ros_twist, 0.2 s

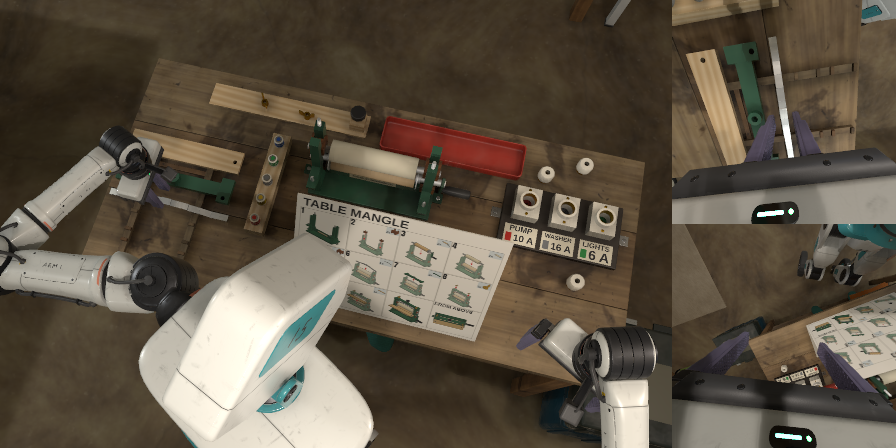R 393 -310 1150, 0 0 -100, 0 100 0, 128. L 164 532 851, 0 0 -100, -87 -50 0, 32. Base. Camera 94 -146 2214, 21 24 -95, 70 -71 -3

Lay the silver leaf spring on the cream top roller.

right_twist: {linear: {x: 0.000, y: 0.000, z: 0.000}, angular: {x: 0.00, y: 0.00, z: 0.00}}
right_gripper: {position: 0.128}
left_twist: {linear: {x: 0.000, y: 0.000, z: -0.037}, angular: {x: 0.00, y: 0.00, z: 0.00}}
left_gripper: {position: 0.032}
cmd_vel: {linear: {x: 0.000, y: 0.000}, angular: {z: 0.00}}
